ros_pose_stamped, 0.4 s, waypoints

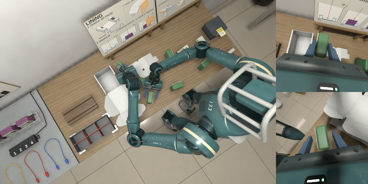R 364 165 98, -37 57 -73, 84 54 0, 64. L 595 173 237, 65 -20 -73, -30 -95 0, 37. Base. Camera 331 324 1267, 10 -11 -99, -74 -67 0
right_pose: {position: {x: 0.3641, y: 0.1654, z: 0.0978}, orientation: {x: -0.447, y: -0.816, z: -0.175, w: 0.322}}
right_gripper: {position: 0.0644}
left_pose: {position: {x: 0.5950, y: 0.1735, z: 0.2367}, orientation: {x: 0.920, y: -0.144, z: 0.360, w: 0.054}}
left_gripper: {position: 0.0372}
base: {forward: 0.0000, left: 0.0000, turn_left: 0.000}

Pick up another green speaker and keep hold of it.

right_pose: {position: {x: 0.3639, y: 0.1657, z: 0.0928}, orientation: {x: -0.442, y: -0.818, z: -0.173, w: 0.325}}
right_gripper: {position: 0.0244}
left_pose: {position: {x: 0.5948, y: 0.1739, z: 0.2372}, orientation: {x: 0.918, y: -0.149, z: 0.362, w: 0.055}}
left_gripper: {position: 0.0004}
base: {forward: 0.0001, left: 0.0001, turn_left: 0.000}
